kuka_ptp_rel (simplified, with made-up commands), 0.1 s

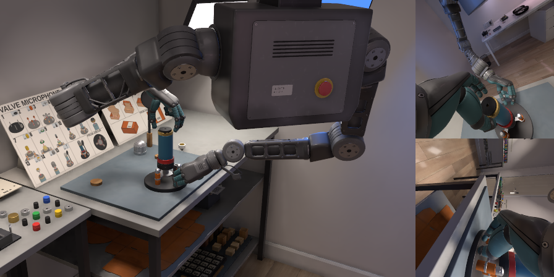R joints 16 16 -70 93 37 -24 -82, 356 169 37, 67 40 -62, -50 87 2, 5, tips 14 33 124, 15 62 125, 6 44 74, -10 40 66. L joints 40 51 -46 105 98 -91 -77, 418 201 221, 0 1 -100, 50 87 1, 60, tips 15 -9 124, 24 -84 126, 6 -84 126, -10 -40 66. Torso joints 503. Base. Camera -975 498 738, 89 -28 -37, -29 -96 3

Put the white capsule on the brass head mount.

R: GRIP(1.4)
R: SET_index({index_x -0.1, index_y -1.1, index_z -0.3})
L: PTP_REL {A1 0.60, A2 -0.06, A3 0.37, A4 0.31, A5 0.48, A6 -0.62, A7 0.73}
